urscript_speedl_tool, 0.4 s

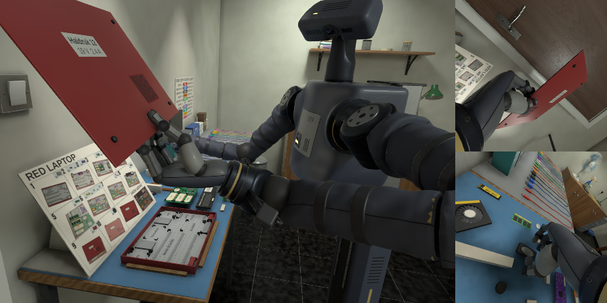R -189 501 1273, 0 100 0, 34 0 94, 22, tips 16 21 107, 17 72 108, 6 43 74, -10 40 66, -22 39 60. L -106 79 393, -50 -86 9, 86 -50 6, 0, tips 15 -41 124, 23 -53 124, 6 -51 125, -12 -50 118, -28 -53 108. Base. Camera 522, 1 29 96, 100 -4 0

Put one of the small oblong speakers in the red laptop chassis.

speedl(in_tool([-0.011, 0.000, 0.032, -0.01, 0.02, 0.05]), a=5) # right
rq_move(197) # right
set_thumb([0.000, 0.000, 0.000]) # right
set_index([0.000, 0.000, 0.000]) # right
set_middle([0.000, 0.000, 0.000]) # right
set_ring([0.000, 0.000, 0.000]) # right
set_little([0.000, 0.000, 0.000]) # right
speedl(in_tool([0.000, 0.000, 0.000, 0.00, 0.00, 0.00]), a=5) # left
rq_move(255) # left
set_thumb([0.000, 0.000, 0.000]) # left
set_index([0.000, 0.000, 0.000]) # left
set_middle([0.000, 0.000, 0.000]) # left
set_ring([0.000, 0.000, 0.000]) # left
set_little([0.000, 0.000, 0.000]) # left
set_base([0.000, 0.000, 0.000])
